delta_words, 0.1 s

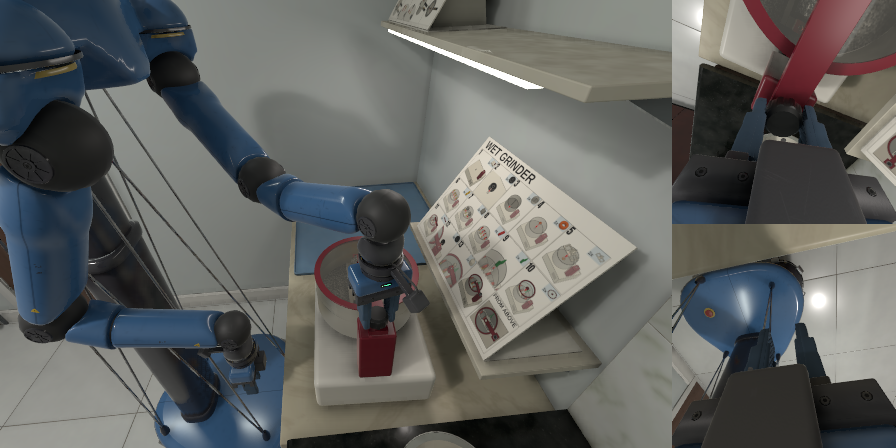R -237 774 386, -1 100 0, 8 0 -100, 26. L 58 474 354, 0 100 0, 95 0 30, 38. Base. Camera 758, -2 59 80, 100 4 0

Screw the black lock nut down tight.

R right 0 L up 1 cw 27 close 9 B500500500
